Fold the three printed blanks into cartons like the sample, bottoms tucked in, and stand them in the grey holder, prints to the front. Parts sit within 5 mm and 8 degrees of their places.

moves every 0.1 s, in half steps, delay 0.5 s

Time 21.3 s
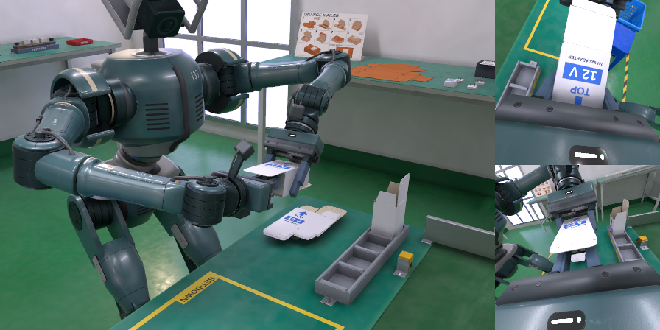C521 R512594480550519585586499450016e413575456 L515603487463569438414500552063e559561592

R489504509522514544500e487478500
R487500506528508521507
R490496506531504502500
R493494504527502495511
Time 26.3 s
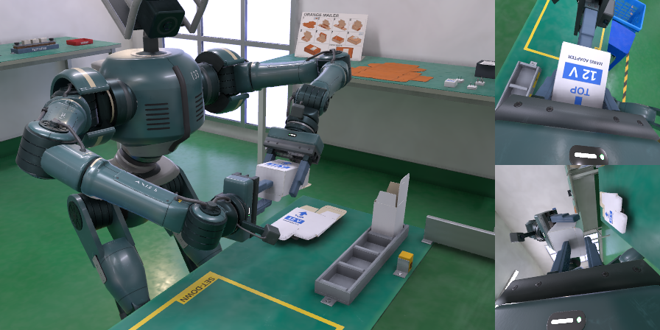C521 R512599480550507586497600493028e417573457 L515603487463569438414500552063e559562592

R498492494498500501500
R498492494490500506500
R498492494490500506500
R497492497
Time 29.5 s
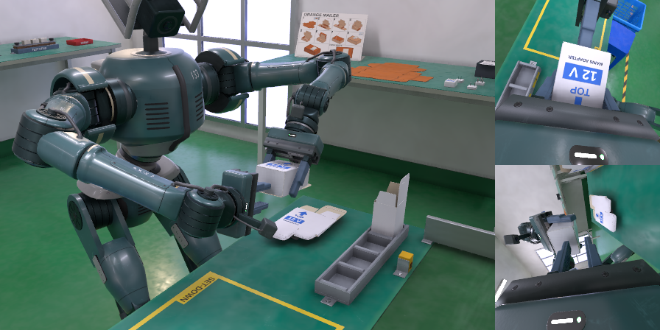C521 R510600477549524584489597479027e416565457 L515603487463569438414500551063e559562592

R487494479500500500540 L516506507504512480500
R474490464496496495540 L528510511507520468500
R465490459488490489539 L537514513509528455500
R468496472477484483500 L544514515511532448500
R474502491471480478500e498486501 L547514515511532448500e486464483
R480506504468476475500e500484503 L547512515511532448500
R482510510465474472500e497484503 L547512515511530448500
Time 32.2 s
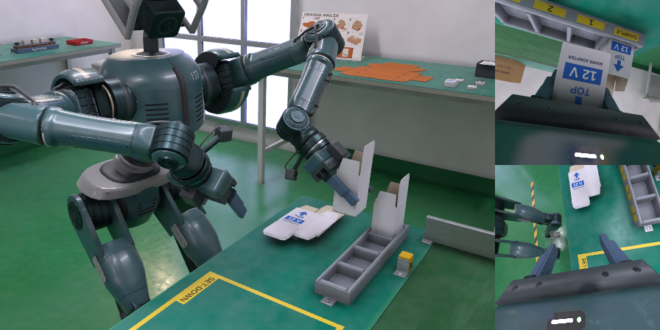C521 R490606476535576554584501445079e397556458 L563613499566558452558500581063e551542586

hold
L508508493
L517516486
L529528478
L536536472
L539540469
L538540470
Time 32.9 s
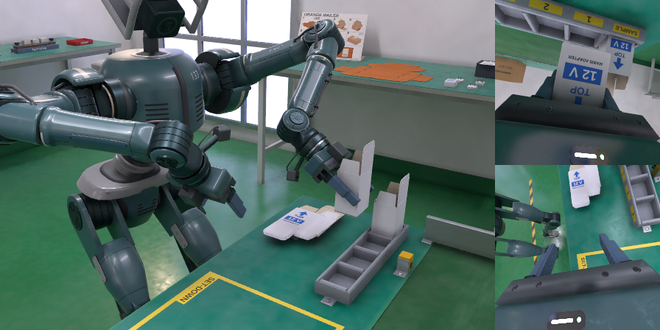C521 R490605476535577554584500445079e397556458 L563612499566558452558500581063e551542585

L526536481e511544491
L513534491e517548504
L507536499
L503538500
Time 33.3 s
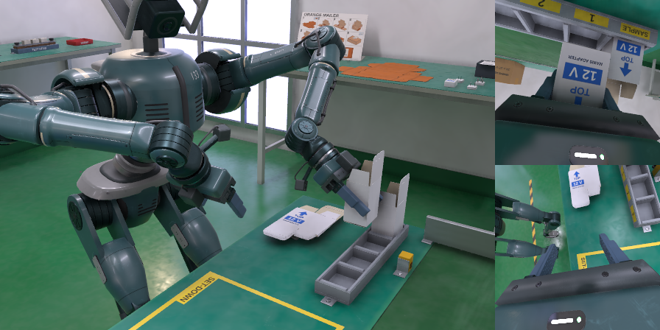C521 R490605476535577554584500445079e397556458 L570619494566558452558500581063e551549581

L500534500499502498500
L500528500
L500520500
L500510500500500500504
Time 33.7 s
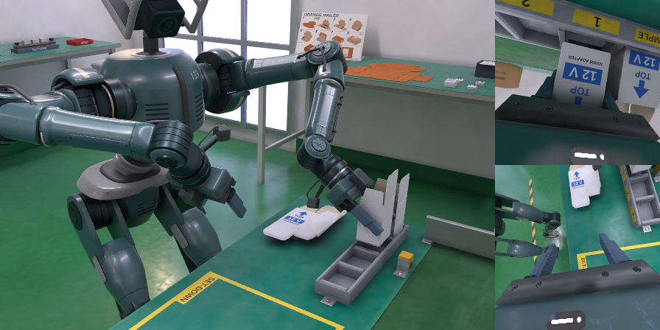C521 R490605476535577554584500445079e397556458 L575627490566558452558500581063e553558580

hold
hold
hold
L494494502
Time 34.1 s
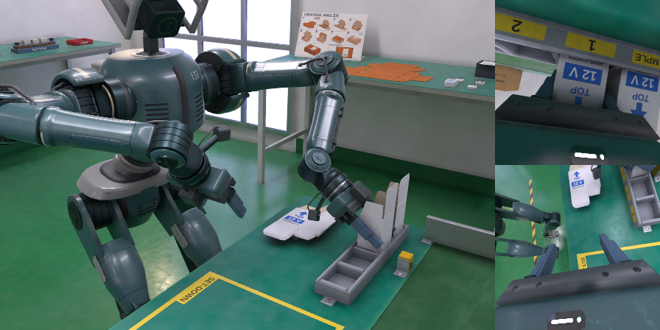C521 R490605476535577554584500445079e397556458 L575634490566557452559500581063e554562578

L484486509
L465468524
L446450541500498503500
L433444557498490507500
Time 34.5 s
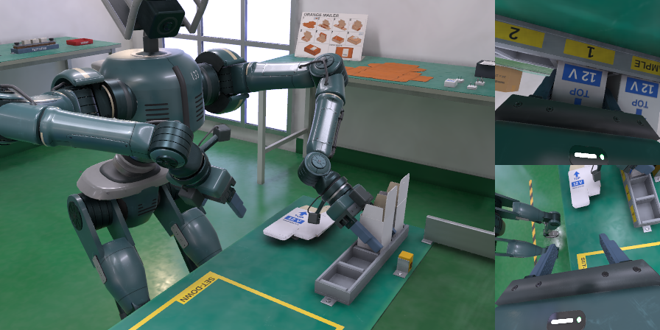C521 R490605476535577554584500445079e397556458 L575635491566557452559500581067e554562578

L432450569499480514540
L446468578497464527540
L462488582493448538540e506486529
L474504580492440543534e509496529
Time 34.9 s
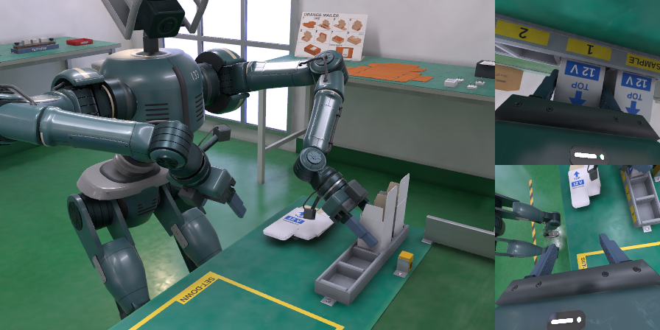C521 R490605476535576554584500445079e397556458 L568628496566558452559501581067e554557582

R503502503 L477508578494438545500
R513508515 L476508576495438546500
R526520533500502500500 L474508575494440545500
R545532556500506500500e538494499 L475508572494440545500
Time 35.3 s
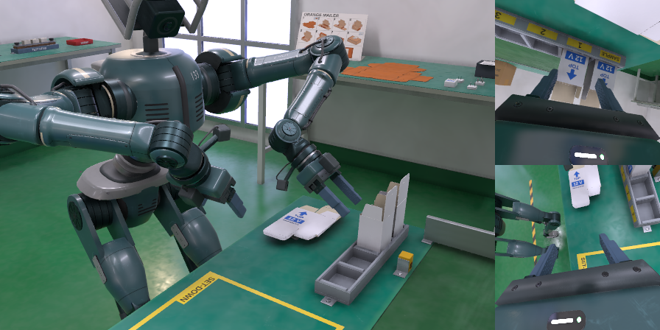C521 R490605476535576554584500445079e397556458 L557621509565566463541510590081e555551588

R561542574500508500500e555492500 L473508570494440545500
R570546582500508500500e571496503 L472508569494440545500
R570550582500508500500e579500506 L472508569492440543500
R565556579499508498500 L472514566494440542500
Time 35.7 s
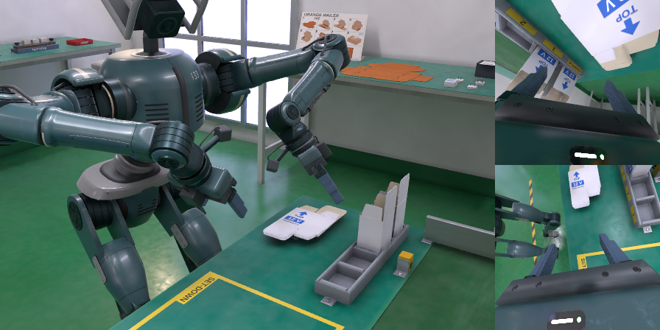C521 R492607478535576554584500445079e399557458 L552622526551585486493520598110e559553597

R554560567499508498500 L474522562495446541500
R531556539 L483534538497466527500
R512544514 L493538514498486510500
R500526500 L498528501
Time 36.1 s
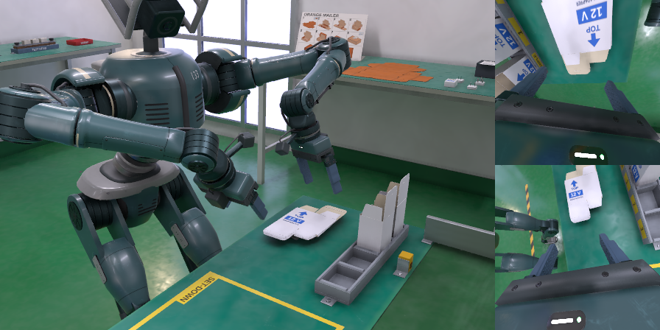C521 R505616493538577552581501441079e414556459 L546623541524597499445514583110e562557612

hold
L500502500
R500500500 L500500500
hold
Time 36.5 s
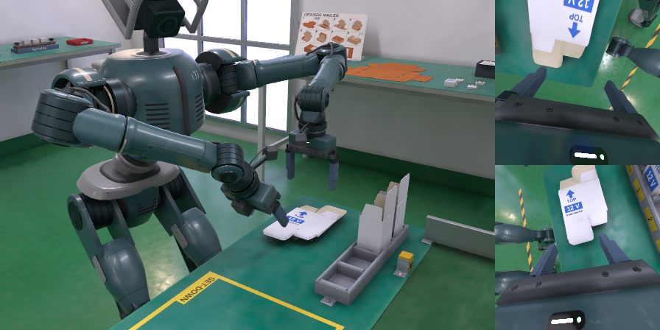C521 R514629505540577550578500437079e425559460 L541630551500600499420501560110e562563623

hold
hold
L510514512501500502500
L519528526501502502500
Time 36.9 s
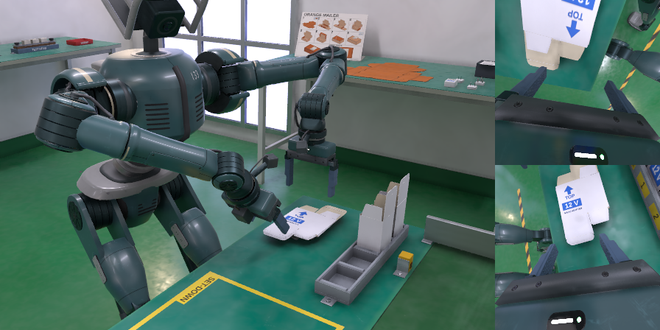C521 R514630505540577550578500437079e425560460 L541631551500600500420501560110e562563622

L520534530
L515530524
L512522514
L505514506e500498506
L497506497
L492500488
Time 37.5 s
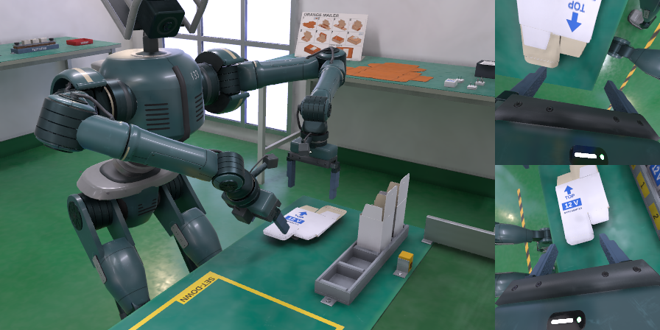C521 R514630505540577550578500437079e425560460 L544636555500600500420500560110e562566627

L485500479
L479500473
L477500470
L478498471
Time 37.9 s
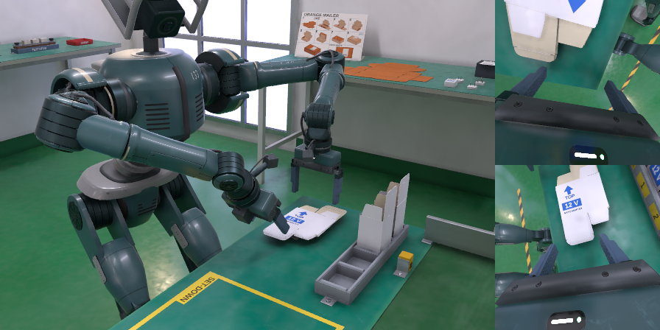C521 R514630505540577550578500437079e425559460 L546639557500600500420500561110e562567628

L483498477
L490498485
L496496495
L501486502
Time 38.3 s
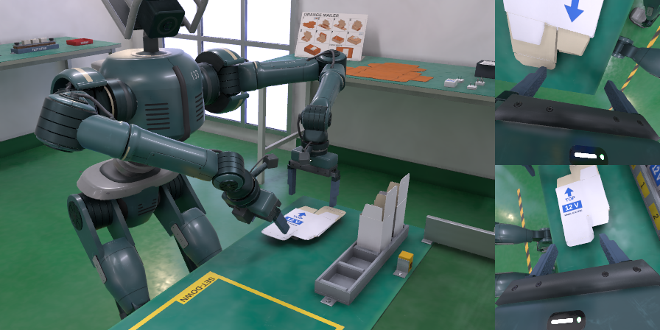C521 R514630505540577550578500437079e425559460 L542639552500600500420500561110e563566621

L504458505
L504432505
L499424498e494462508
L495432494
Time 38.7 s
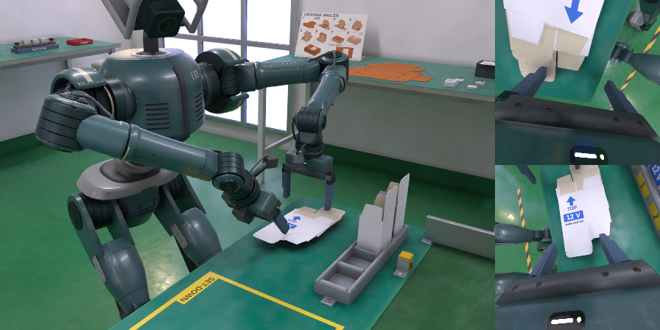C521 R514630505540577550578500437079e425559460 L539639548500600500420500560110e563566617

L495458494
hold
hold
hold
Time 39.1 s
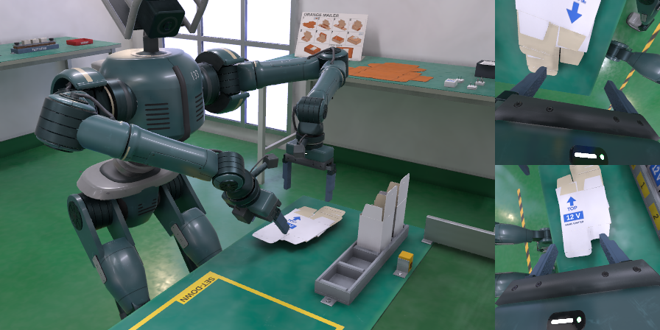C521 R514630505540577550578500437079e425560460 L540627549500600500420500560110e562561620

hold
R498512501500502500493
R498524504500504500500
R498536507500506500500
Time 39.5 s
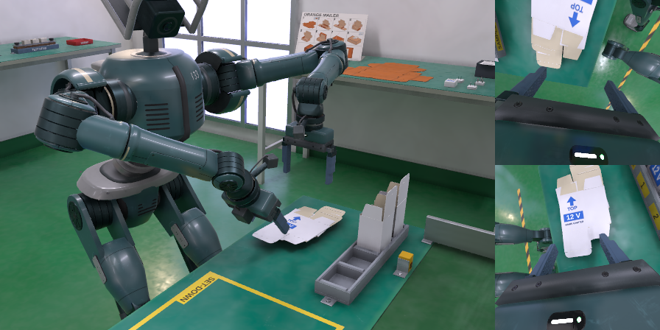C521 R514630505540577550578500437079e425560460 L539621548500600500420500561110e562558619

R498538507500506500500
R498528504
R498514501
R500506500
R500502500500500500486
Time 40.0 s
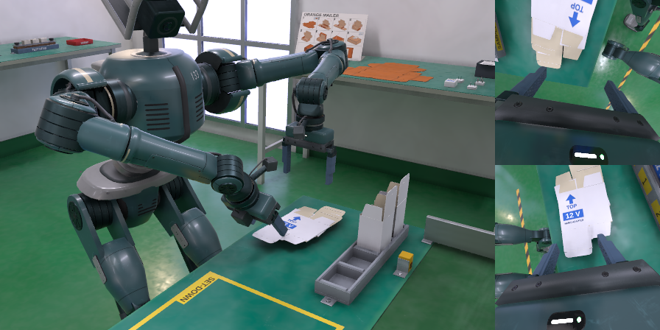C521 R514633506541577549577500436072e426561460 L539621548500600500420500561110e562558619

hold
hold
hold
R502498499 L499498498
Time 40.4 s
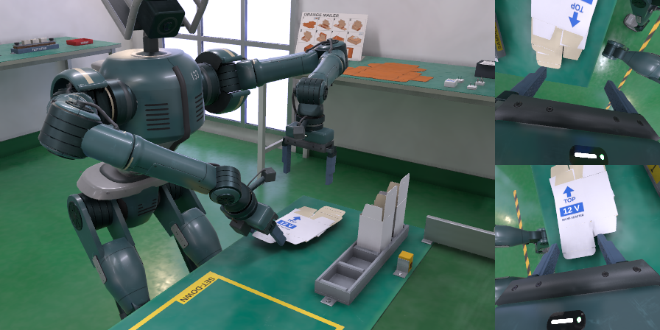C521 R514638506542577549575500434072e427563460 L539621548500600500420500561110e562558619

R500488500500500500496 L498488491496500501500
R499474498 L494474481489500502500
R499450493e490466503 L487450466477500501500
R498430486498498501500e483456504 L482430452467498502500
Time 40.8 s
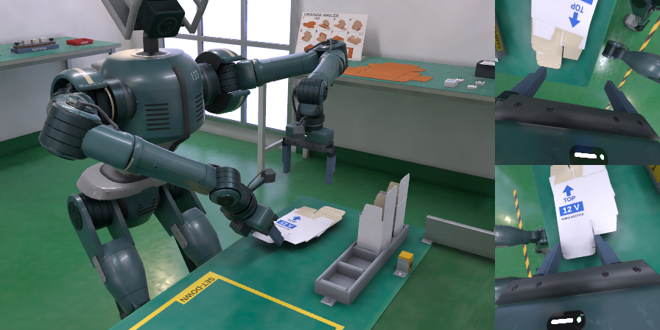C521 R514638506542577549575500434061e427563460 L539621548500600500420500561110e562558619

R495418467495494504500 L479418439460498503500
R491416447494490505500 L479416429457500502500
R489414435492490507500 L476424420454500502500
R488414434491488505500 L474432414454500502500
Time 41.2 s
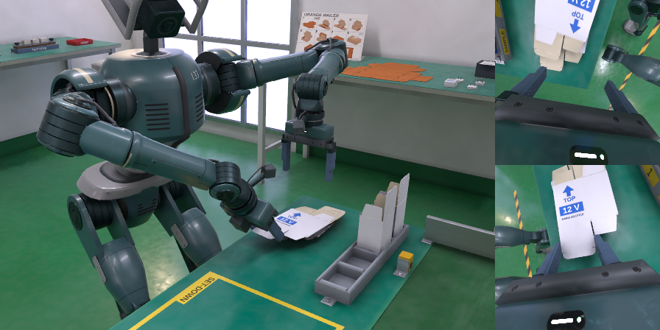C521 R514633506542577549575500434061e425559460 L537616544499600492420504560110e561557620

R489414435491488505500 L474442411453500503500
R491416434492488507500 L476446410453500503500e500496479
R491416434492490507500 L478452413454498502500e499494474
R490422440492490507500 L478458422460498503500
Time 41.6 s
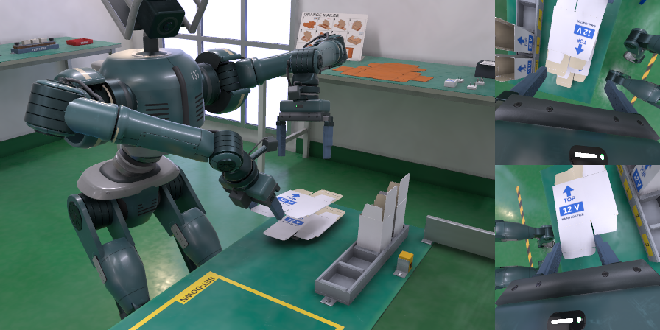C521 R512615496537580547579500439061e420552461 L533598529498592461420521556110e561554620

R491438452494492505500 L483470441470500502500
R495462470495494504500 L493482464480500501500
R498482486 L497492484
hold
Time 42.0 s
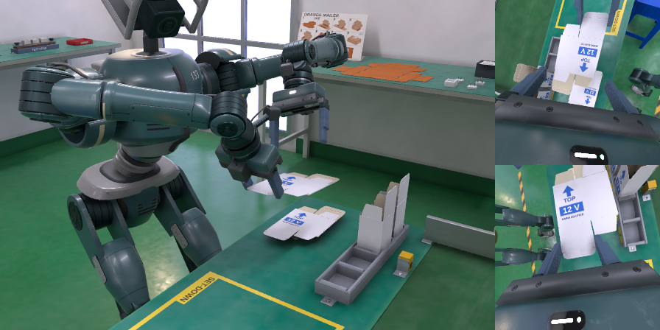C521 R510596482529584545584500446061e419546462 L528586511496574433419537545110e561553615

hold
hold
L500500500
L500500500
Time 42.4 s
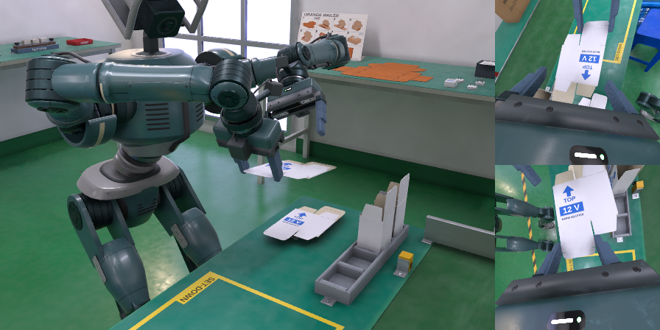C521 R508587474525586544586500450061e421544464 L525582502496563422418543539110e561554611

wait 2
L499510490497502500500
L500522476
L499538456497502500500
L496546440
L496548437
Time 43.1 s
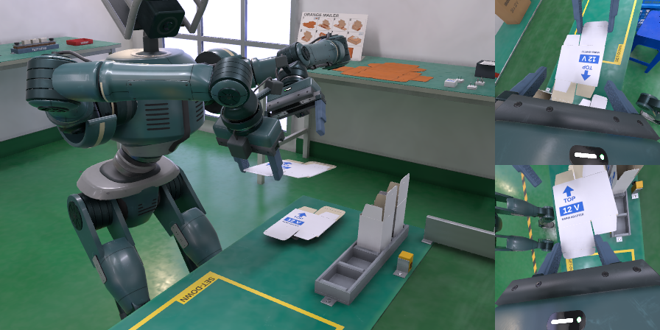C521 R508587474525586544586500450061e421544464 L525582502496563422418543539110e561554611

L496544443
L498534457
L498522473
L500508487
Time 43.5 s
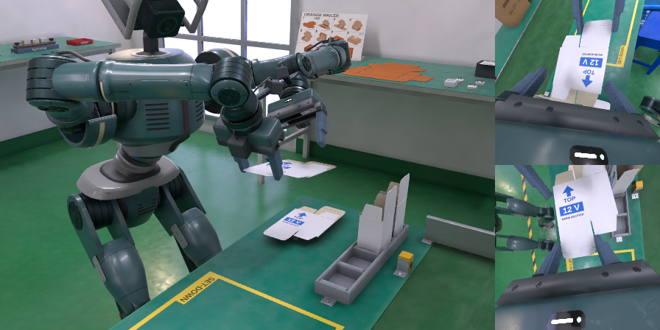C521 R508587474525586544586500449061e421544464 L525589493495561421419543539110e561557604

L500502497
hold
L500500500500500500488
L500500500
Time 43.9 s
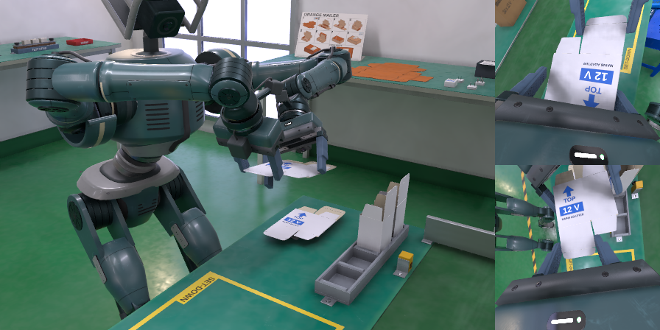C521 R508587474525586544586500450061e421544464 L524596483495561421419543539110e560561594

hold
hold
L500502500501500502500
L496508501509502513500e499496498
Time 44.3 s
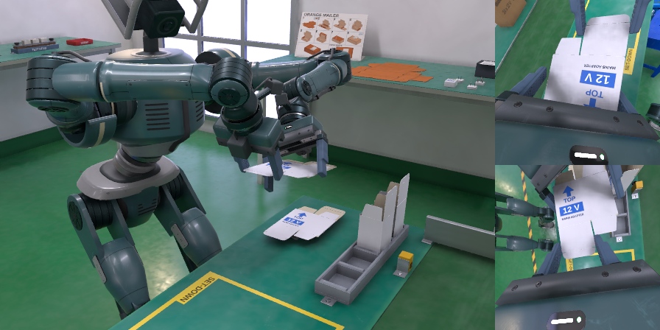C521 R508587474525586544586500450061e421544464 L524597483495561421419543539105e560561594

Re500492503 L493516501516506525500e499502496
L489518502518506530500e500510494
L485518505516506528494
L482514507514506525500
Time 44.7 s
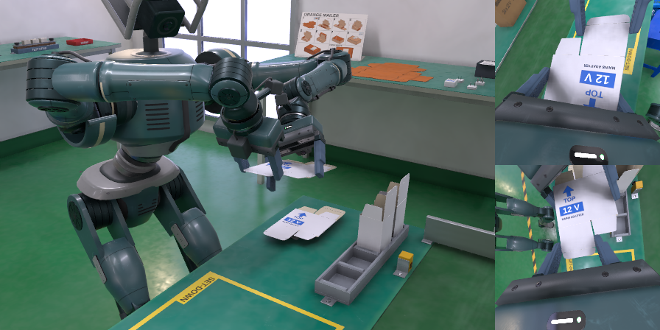C521 R508587474525586544586500449061e421544464 L524597483494561421419543539099e560561594

L482512507514506522490
L482510507513504521500
L485506507510504518490
L485504507509504513490
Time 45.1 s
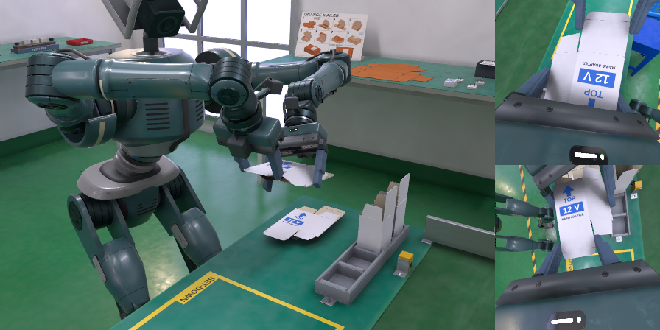C521 R509587474526586543586500449061e421543464 L522600484479568430414521547094e560563593

L490504506505502509493
L490504506503500503500
L492502507499498498500
hold
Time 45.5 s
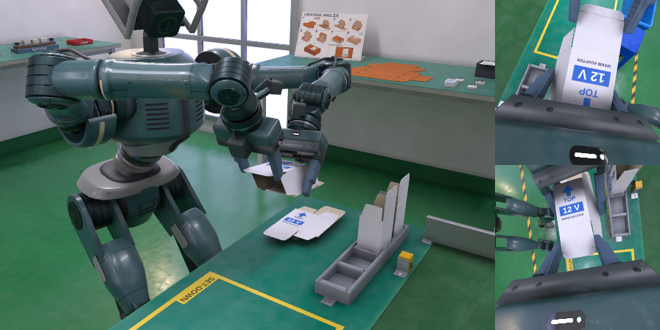C521 R509587474526586543586500449061e421543464 L518602485465569437414504551076e560567592

hold
hold
R500500500 L500500500500500500491
L499500498503500500500
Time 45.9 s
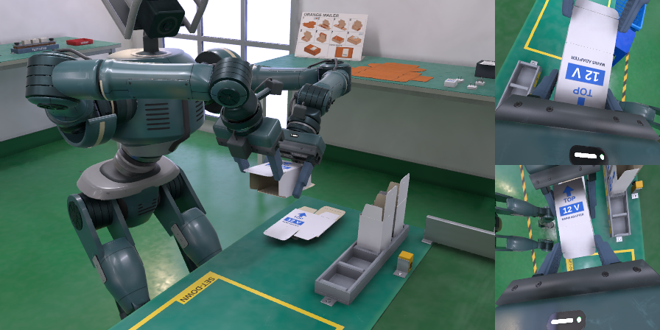C521 R508587474525586544586500450061e421543464 L516603487463569438414500551069e560567592

hold
hold
L500500500
L500500500500500500497
hold
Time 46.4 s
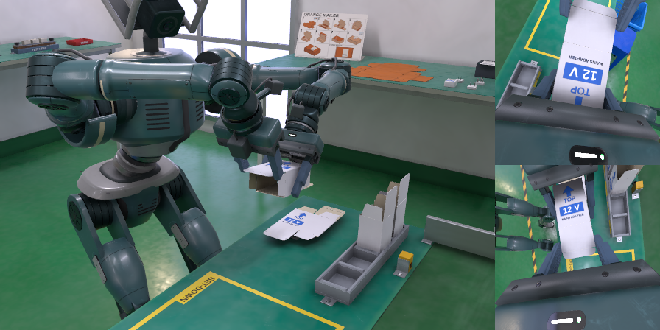C521 R508587474525586544586501449061e421543464 L515603487463570438414500551063e560567592

hold
R500500500500500500519
hold
hold
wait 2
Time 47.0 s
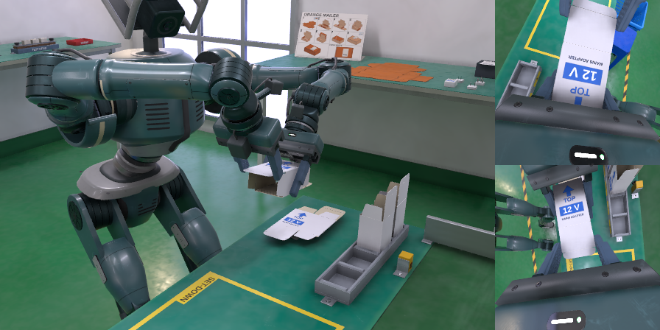C521 R508587474525587543586500449061e421543464 L515603487464570438414500551063e560567592

hold
R501502502506500498500
R502506506516500491500
R505512509528500484500
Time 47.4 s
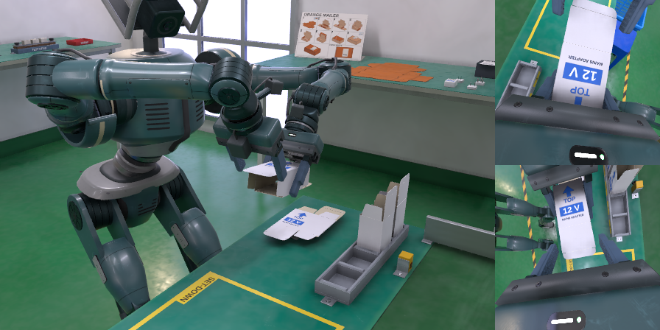C521 R508587474525587543586500449080e421543464 L515603487463570439414500551063e560567591

R506516513540500476500
R509518516549500471500
R509516513551500470500
R508516512551500470500
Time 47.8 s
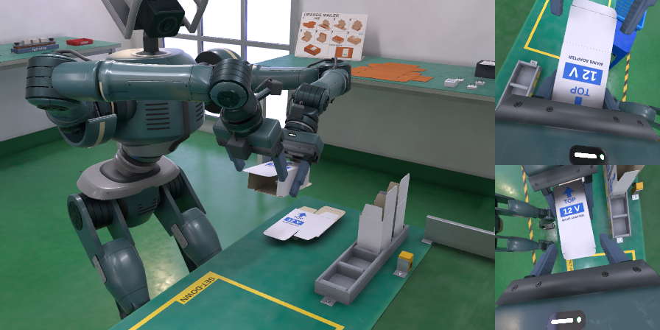C521 R509587475527583548586501449080e420545463 L515603487463570439414500551063e560567591

R508514512551502470500e485574489
R505512509545502472470e489566493
R504508507534500479500e496550498
R501506504522500486460e502532499
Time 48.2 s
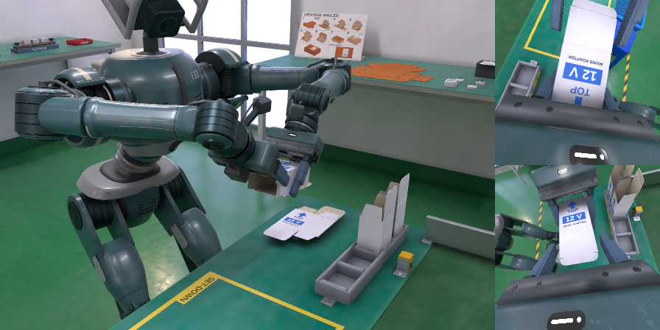C521 R510591478543552574587500450080e415559458 L515603487463570439414500551063e560567591

R501502502509500495460
R500500500503500500490
R500500500500500500461
hold
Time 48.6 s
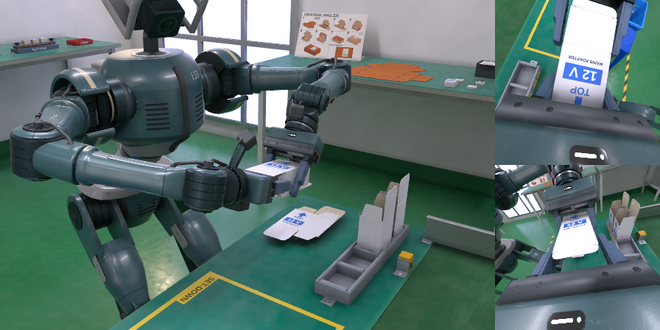C521 R511593480549522584586500449066e413573456 L515603487463570439414500551063e560567591

hold
hold
hold
hold
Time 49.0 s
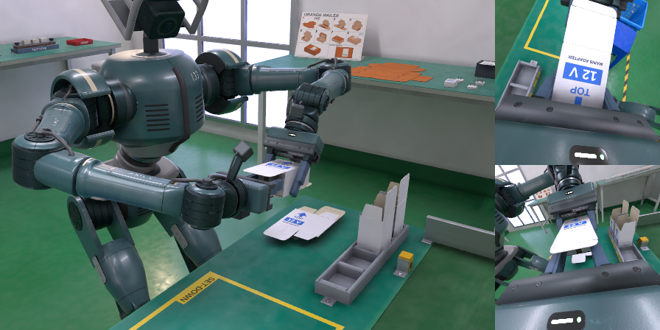C521 R511594480550517585586500449041e413575456 L515603487463570439414500551063e560567591

hold
R500502503501504520500
R500506506507512554500
R495506510515514564500
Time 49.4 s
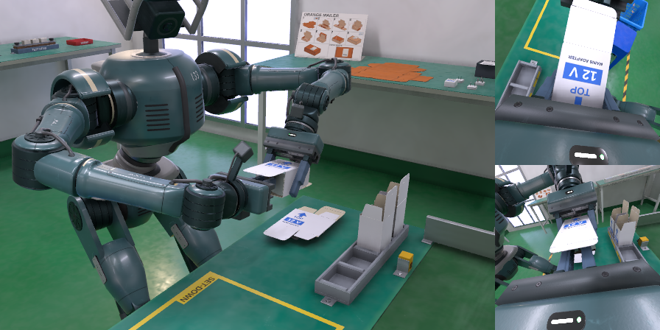C521 R511594480550517585586500449008e413575456 L515603487463570439414500551063e560567591

R488504510524512543500
R485502507528508521508
R488496505532504504500
R495492504527502495512 L500500500
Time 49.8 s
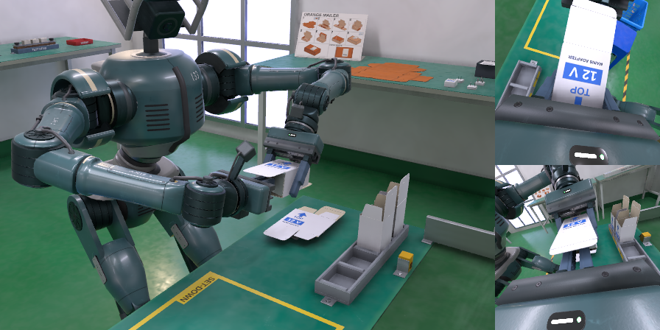C521 R511594480549524583583517446008e413572456 L515603487463570439414500551063e560567591

R497494503518500490500
R495492504508500485508
R494494505498498483500
R494492505490498482504
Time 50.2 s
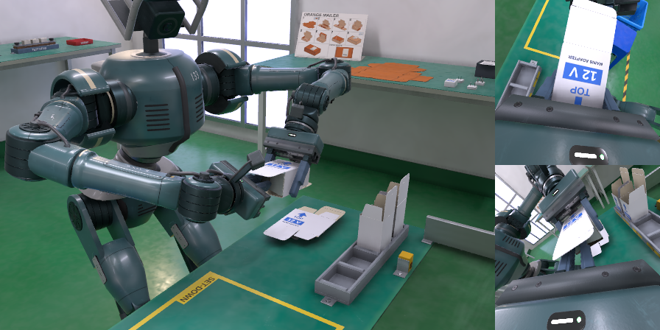C521 R509594482550518585574543448016e411573456 L515603487463570439414500551063e560567591

R494492505480498483500
R497488503481498493500
R500486503488500510500
R503486503502504530500e503466500
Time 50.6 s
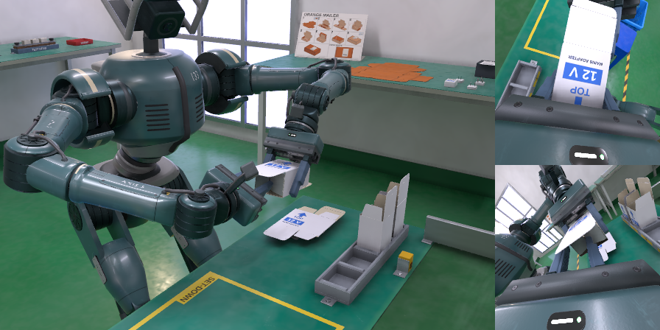C521 R508593483551506586578540451032e409577456 L515603487463570439414500551063e560567591

R504484502518508548500e504464502
R506486500532512559500e510466502
R509490495542514567500
R512492492550514571500
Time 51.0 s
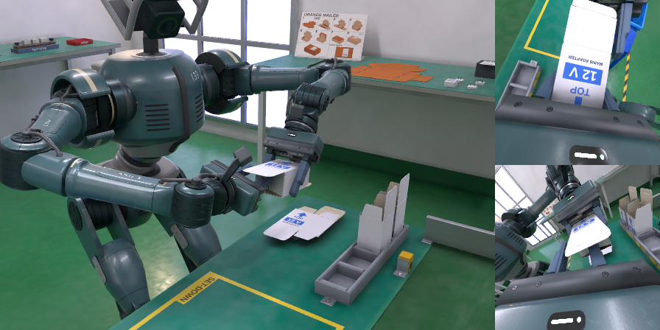C521 R507591484550515585580531448036e408574456 L515603487463570439414500551063e560567591

R512498492557512570500
R512504490560510564491
R512510487564506559500e525516502
R510518487552504542500
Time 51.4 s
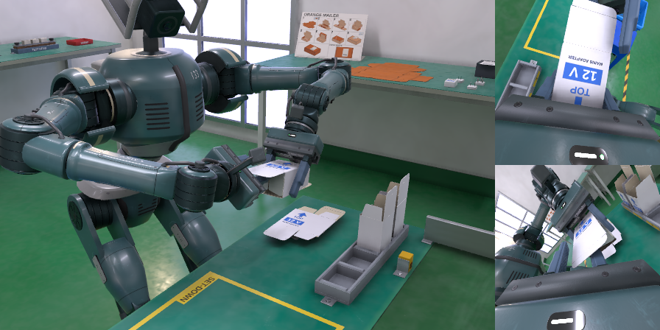C521 R509587483550517585549575457036e410567456 L515603487463570439414500551063e560567591

R503526492533502517500
R498528494517500498500
R495524494512500492500
R495524491
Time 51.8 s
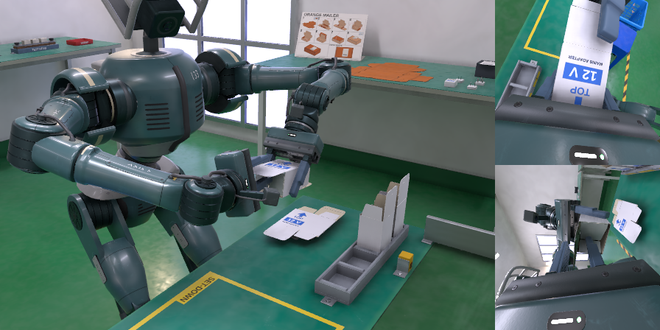C521 R511589481550501586506600496027e414569457 L515603487463570439414500551063e560567591

R494524490497500503500
R494522490484500509500
R496518493469500516500
R497512497464500520500
